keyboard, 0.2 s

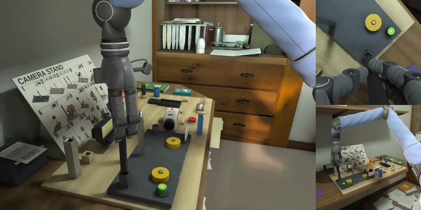R -85 269 483, 2 100 -6, 43 -6 -90, 2, tips 0 -12 176, 15 9 178, -15 16 178. Base. Camera 461, 0 39 92, 100 0 0

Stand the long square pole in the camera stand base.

> d1 f2 w1 e3 x2
